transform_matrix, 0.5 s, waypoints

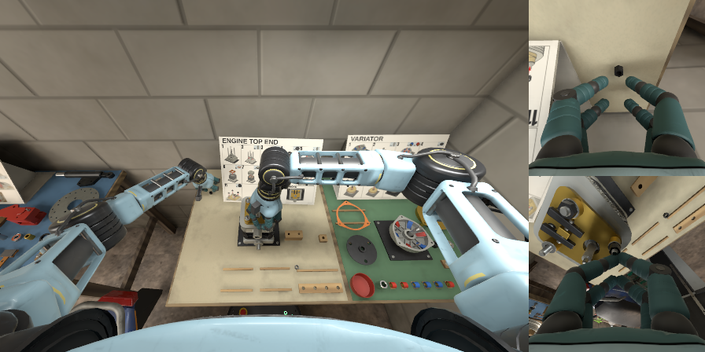R 349 9 1024, -13 13 -98, -70 -72 0, 0, tips 17 -4 127, 19 8 130, -19 6 130, -19 -6 129. L 602 257 846, 34 -2 -94, 6 100 0, 22, tips 19 19 131, 19 -19 131, -19 -19 131, -19 19 131. Base. Head 0 52. Camera 123 5 1527, 62 0 -78, 0 -100 0
right matrix: 0.705 -0.698 -0.126 0.349 -0.687 -0.716 0.126 0.009 -0.178 -0.002 -0.984 1.024; gripper: 0.000; thumb: 0.017 -0.004 0.127; index: 0.019 0.008 0.130; middle: -0.019 0.006 0.130; ring: -0.019 -0.006 0.129
left matrix: -0.938 0.061 0.342 0.602 0.058 0.998 -0.020 0.257 -0.342 0.001 -0.940 0.846; gripper: 0.022; thumb: 0.019 0.019 0.131; index: 0.019 -0.019 0.131; middle: -0.019 -0.019 0.131; ring: -0.019 0.019 0.131
base: 0.000 0.000 0.000
head: -0.001 0.901

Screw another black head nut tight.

right matrix: 0.708 -0.696 -0.124 0.357 -0.685 -0.718 0.121 0.004 -0.173 -0.001 -0.985 1.019; gripper: 0.027; thumb: 0.019 -0.027 0.132; index: 0.019 0.018 0.131; middle: -0.019 0.017 0.131; ring: -0.019 -0.017 0.131
left matrix: -0.939 0.061 0.339 0.605 0.058 0.998 -0.018 0.256 -0.340 0.003 -0.941 0.845
